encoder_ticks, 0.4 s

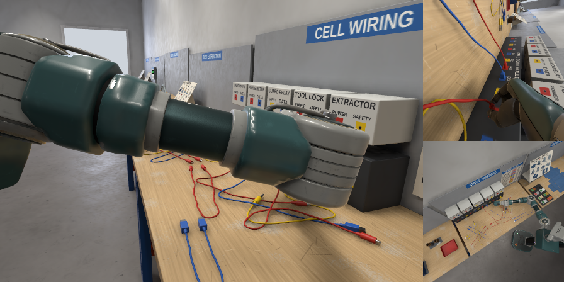R joints 62 63 -69 87 38 -37 -13, 687 -394 66, 48 -57 -66, 77 64 0, 0, tips 12 36 123, 16 56 126, 7 45 63, -10 42 56, -22 42 51. Torso joints 611. Base. Camera -126 -492 339, 87 43 -25, 45 -89 1
2753,2763,1267,3042,2478,1622,1901,0,12,36,123,16,56,126,7,45,63,-10,42,56,-22,42,51,611,0,0,2048

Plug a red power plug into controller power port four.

2756,2762,1266,3032,2486,1628,1891,0,19,64,111,22,26,110,7,44,63,-10,42,56,-22,42,51,611,0,0,2048
